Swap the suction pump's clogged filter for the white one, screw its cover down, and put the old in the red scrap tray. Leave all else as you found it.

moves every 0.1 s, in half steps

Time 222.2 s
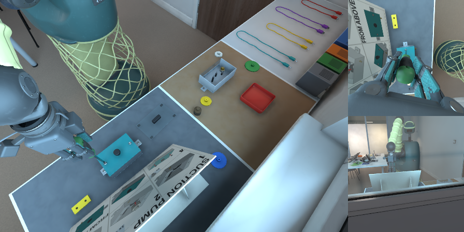C562 R442604282500600499457501590031e410475374

R500496500500394500500e410486451
R500498500500394500500
R500498500501394498500
R500498500500394500500
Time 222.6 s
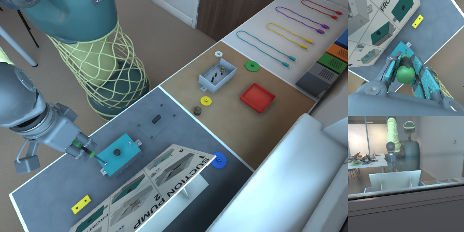C562 R442604281501600499405501531031e391474363

R502498501500394500500
R501498502500394500500e416518446
R500498500500392500500
R500498500500392500500
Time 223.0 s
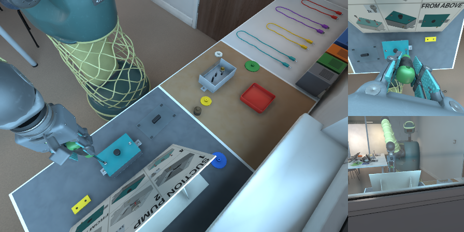C562 R442604281501600500412501452031e373477352

R502498501500398500500
R502498501500404500500e431536451
R499498502500424500500
R498500501500448500500
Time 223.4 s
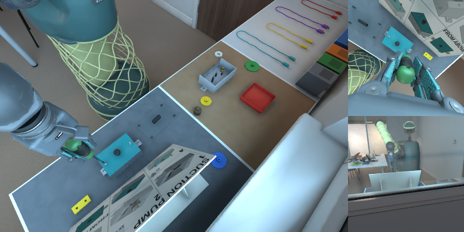C562 R442604281501600500458501409031e360484342

R501500502500474500500
hold
hold
R500498500500500500500
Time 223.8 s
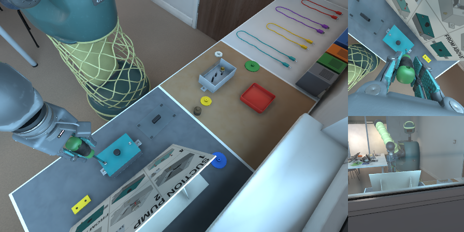C562 R442604281501600501465501406031e358485341

hold
hold
hold
R499504502
R499508502
